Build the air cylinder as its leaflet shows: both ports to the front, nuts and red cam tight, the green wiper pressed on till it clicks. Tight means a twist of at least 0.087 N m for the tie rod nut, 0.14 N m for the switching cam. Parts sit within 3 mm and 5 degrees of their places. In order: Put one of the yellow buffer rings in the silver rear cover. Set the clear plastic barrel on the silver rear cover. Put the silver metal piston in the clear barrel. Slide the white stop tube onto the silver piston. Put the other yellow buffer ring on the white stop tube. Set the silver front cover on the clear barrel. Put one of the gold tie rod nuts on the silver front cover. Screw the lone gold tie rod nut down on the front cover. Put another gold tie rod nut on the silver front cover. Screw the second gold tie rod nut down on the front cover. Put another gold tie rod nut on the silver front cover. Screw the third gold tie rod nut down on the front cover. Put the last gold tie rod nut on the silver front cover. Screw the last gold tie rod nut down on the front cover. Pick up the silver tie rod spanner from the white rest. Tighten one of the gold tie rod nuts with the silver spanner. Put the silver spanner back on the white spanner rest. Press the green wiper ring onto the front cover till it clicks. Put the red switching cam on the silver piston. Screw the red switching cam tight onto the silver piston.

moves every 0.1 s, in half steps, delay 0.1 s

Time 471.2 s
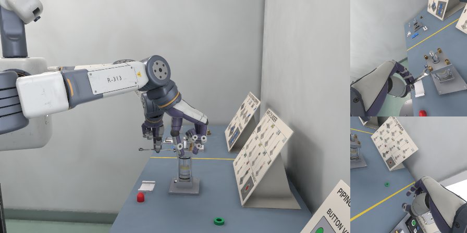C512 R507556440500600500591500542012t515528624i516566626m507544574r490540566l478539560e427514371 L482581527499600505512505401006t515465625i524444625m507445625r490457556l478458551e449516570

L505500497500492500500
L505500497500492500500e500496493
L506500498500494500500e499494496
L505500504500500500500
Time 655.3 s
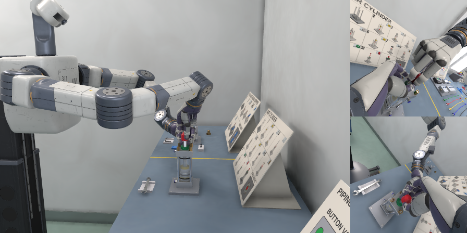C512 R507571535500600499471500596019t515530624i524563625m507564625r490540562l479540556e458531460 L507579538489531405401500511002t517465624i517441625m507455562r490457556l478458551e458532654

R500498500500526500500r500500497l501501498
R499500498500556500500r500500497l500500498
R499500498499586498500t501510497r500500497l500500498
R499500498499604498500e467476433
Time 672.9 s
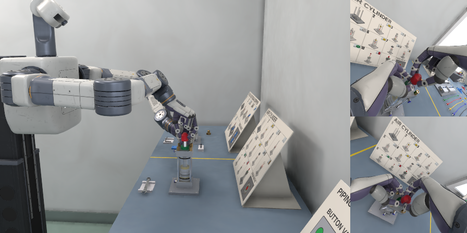C512 R507571536500600500598500481018t515530624i524562626m506563626r490543556l478542551e457524458 L507579538489531405401500511002t517465624i517442625m507455562r490457556l478458551e458533654

R498500497498532501500t501511497m500493497r499501500
Ri498494498
Rm500493498
hold
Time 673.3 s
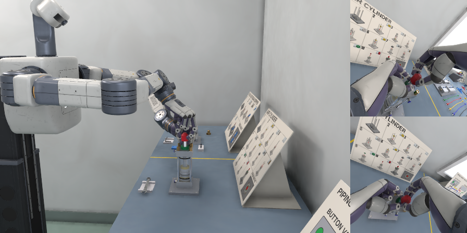C512 R507571536500600500592500461018t515530624i524562626m506563625r490543556l478542551e460525465 L507579538489531405401500511002t517465624i517442625m507455562r490457556l478458551e458533654

hold
Rt500506499i500496499m500496499
Rt500499500i500499500m500500499
Rt500498500i500502500m500502500
Rt500496500i499504500m500504500
Rt500493500i500509500m500508500r500499502l500499501
Rt500495500i500508499m500506499r500498506l500499503
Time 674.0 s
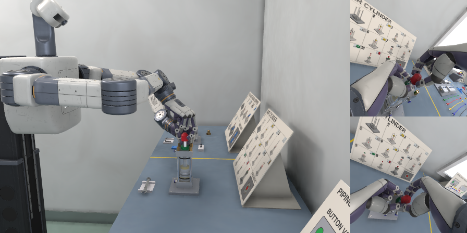C512 R507571536500600500592500461026t515526624i524566626m506567626r490543556l478542551e460524465 L507579538489531405401500511002t517465624i517441625m507455562r490457556l478458551e458533654

Ri500504500r500499504l500499503
Rr500497504l501499505
R500498500500492500500r500498504l501499504
R500498500500478500500r500499504l500500503e493494478
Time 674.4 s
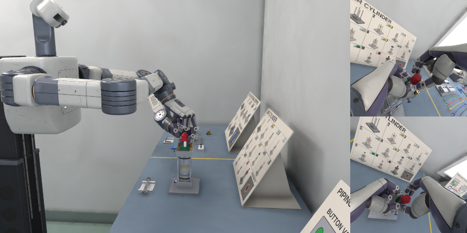C512 R507571536500600500592500461035t515522624i524572626m506572625r490541561l478540555e460524465 L507579538489531405401500511002t517465624i517441625m507455562r490457556l478458551e458533654

R499500498500450500500l500500502
R499502498500416500500e471494428
R498502497501392502500r500500501
R498498497503384501500l501499501
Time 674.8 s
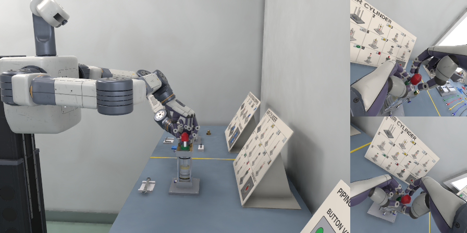C512 R507572536499600499600501499035t515522624i524572626m506572625r490540565l478540559e456524454 L507579538490531405401500511002t517465624i517441625m507455562r490457556l478458551e458533654

R501496497503386501500e465496437
R502500499502394499500
R502498499502402499500
R500500500503404501500
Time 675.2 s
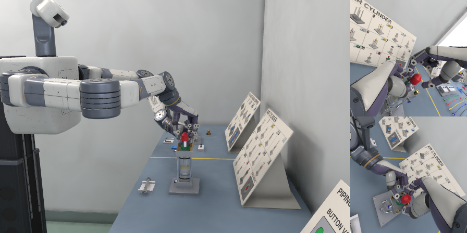C512 R507571535499600498581501559035t515522624i524572626m506572625r490540566l479539560e451523446 L507579538490531405401500511002t517465624i517441625m507455562r490457556l478458551e458532654

R502498499504406502500
R502498499503404501500
R502500499503396501500
R500500500502394499500
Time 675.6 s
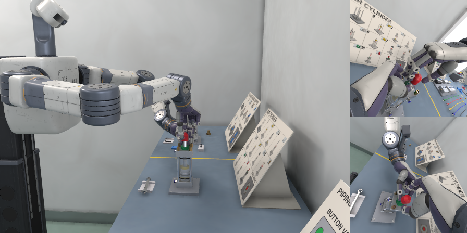C512 R507571535499600499531501595035t515522624i524572626m506572625r490540566l479539560e452528448 L507579538490531405401500511002t517465624i517441625m507455562r490457556l478458551e458532654

R498500501503414501500
R498500501500442500500
R499500498500472500500
hold
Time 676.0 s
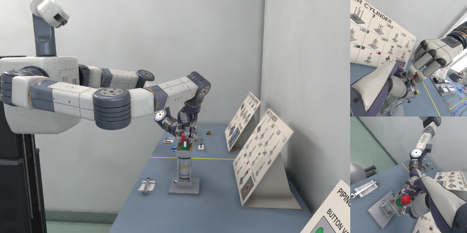C512 R507571536500600500475500597035t515522624i524572626m506572625r490540566l479539560e457532459 L507579538489531405401500511002t517465624i517442625m507455562r490457556l478458551e458532654

hold
Rt500505500i500494500m500495500
hold
Rt500505500i500494499m500495500
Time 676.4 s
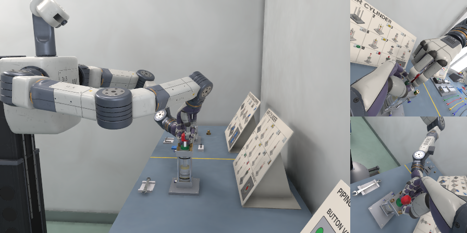C512 R507571535500600500471500596032t515523624i524570626m506571625r490540566l479539560e458532460 L507579538490531405401500511002t517465624i517441625m507455562r490457556l478458551e458533654

Rt500504500i500494499m500495500
Rt500504500i500495500m500495500
Rt500499500i500496500m500495500
Rt501507498i499498499m500497499
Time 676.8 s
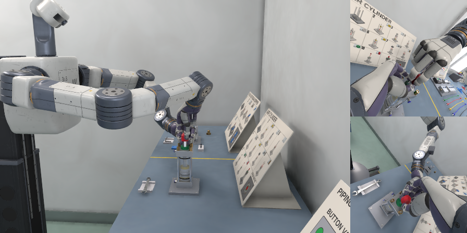C512 R507571536500600500471500596021t515528625i524563625m506565625r490540566l479539560e458532460 L507579538490531405401500511002t517465624i517441625m507455562r490457556l478458551e458533654

Rt502521493i498492497m499492496r500501498l500500498
Rt503532488i498487495m499487494r500500497
Rt503532487i498485495m499486493r500500497l501500497
Rt503532487i498485494m499484493r500500497
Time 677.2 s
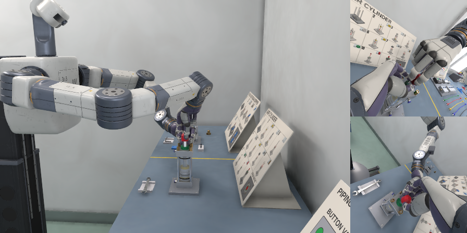C512 R507571535500600500471500596017t516531624i524562625m506564625r490540563l479539557e457532460 L507579538490531405401500511002t517465624i517441625m507455562r490457556l478458551e458533654

Rr500500497l501501497
R500498500500502500500m500484493r500500497
R500498500500512500500i497486495r500500497l500500498
R500500500500528500500r500501497l500500498
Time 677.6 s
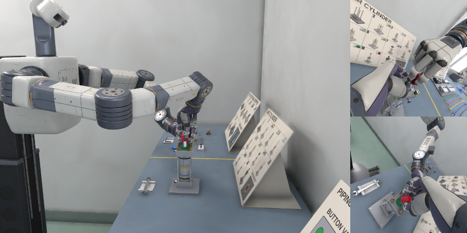C512 R507571535500600500473500596016t516531624i524561625m506563625r490540560l479540554e457532459 L507579538489531405401500511002t517465624i517441625m507455562r490457556l478458551e458533654

R500500500499556498500
R499500498499578498500e473484441
R499500498500592500500r500501498l500501499
R501500497500594500500
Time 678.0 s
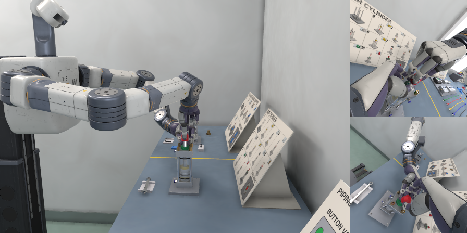C512 R507571536500600499509501600017t516531624i523561625m506563625r490541558l479540553e454531453 L507579538489531405401500511002t517465624i517441625m507455562r490457556l478458551e458533654

R501500497500594500500
R499500498500588500500t502531486r499501499l500501499
R501500497502570499500
R501498497502546499500
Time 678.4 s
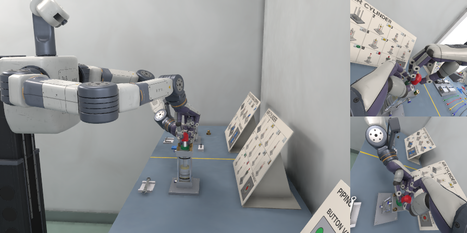C512 R507571536500600500567500575016t516531624i523562625m506564625r490542556l478541551e451525445 L507579538489531405401500511001t517465624i517441625m507455562r490457556l478458551e458533654

R501498497500524500500e501490502
hold
hold
hold
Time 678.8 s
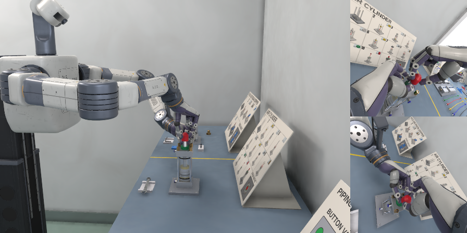C512 R507571536500600500574500567016t516531624i523562625m506564625r490542556l478542551e451524445 L507579538490531405401500511001t517465624i517441625m507455562r490457556l478458551e458532654

R501500497498504501500
R501500497498522501500
R501500497498542501500t501530487i498485494m499483492r500501500
R501500497500554500500
R499498496500554500500e512486518
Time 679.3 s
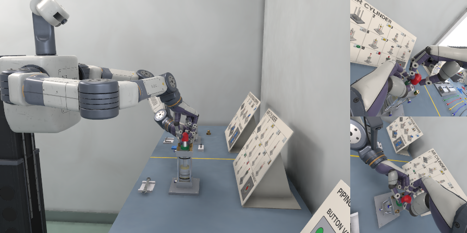C512 R507571536500600500582500557016t516531624i524562625m506564625r490542556l478542551e451523446 L507579538490531405401500511002t517465624i517441625m507455562r490457556l478458551e458532654

R499498496500538500500
hold
hold
hold
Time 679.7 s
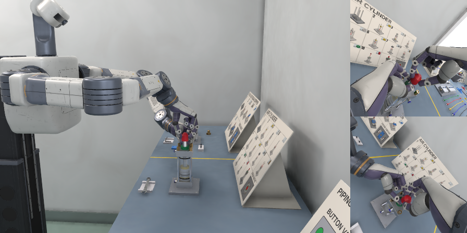C512 R507571536500600500594500535016t515531624i524561625m505564625r490543556l478542551e453522449 L507579538489530405401500511001t517465624i517441625m507455562r490457556l478458551e458533654

R499500496498522501500 Lt505474488
R499500496498542501500
R499500496498556501500
R499498496500556500500
